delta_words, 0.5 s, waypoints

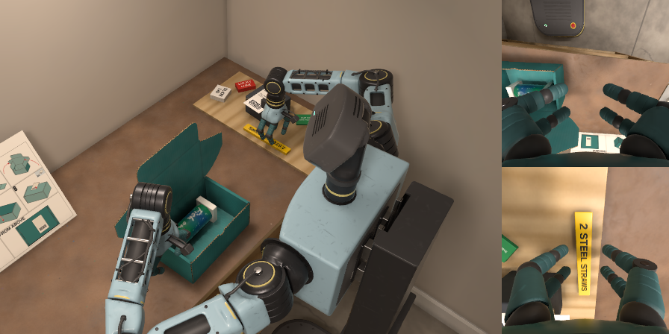R 97 1247 1274, 0 100 -1, -64 0 -77, 46, tips 19 -31 132, 19 31 131, -19 31 131, -19 -31 131. L -181 1056 660, 0 100 0, -57 0 -82, 41, tips 19 29 113, 19 -29 113, -19 -28 113, -19 28 112. Base. Camera 1311, 1 74 67, 100 -2 0

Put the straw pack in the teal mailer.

R right 1 down 38 away 1 tipaway 0 open 1t500500500i500499500m500499499r500501499 L left 1 near 1 tipaway 0t500499500i500500500m500500500r500500500
